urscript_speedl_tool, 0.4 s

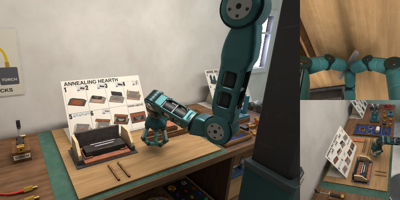R 38 480 862, 0 100 1, -15 1 -99, 7, tips 0 -15 136, 9 5 134, -9 5 134. Base. Camera 1320, 1 30 95, 100 -3 0

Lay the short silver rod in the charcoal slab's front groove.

speedl(in_tool([-0.051, 0.022, -0.041, -0.01, -0.03, -0.25]), a=5)
rq_move(255)
set_thumb([0.000, 0.000, 0.000])
set_index([0.000, 0.000, 0.000])
set_middle([0.000, 0.000, 0.000])
set_base([0.000, 0.000, 0.000])
